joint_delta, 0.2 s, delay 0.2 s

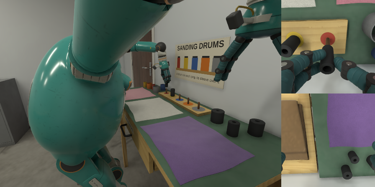R joints -1 106 38 105 -69 105 115, 349 -451 1096, 0 0 -100, 0 100 0, 126, tips 0 -75 146, 12 74 147, -12 74 147. L joints 105 69 -82 107 -88 78 147, 509 193 971, 18 -1 -98, 8 100 0, 12, tips 0 16 145, 12 -11 146, -12 -15 147. Torso joints 452. Base. Camera 28 -640 1160, 31 91 -28, 94 -33 -5

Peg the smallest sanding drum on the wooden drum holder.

L491494497496491492500488t500491497i500506498m500511496
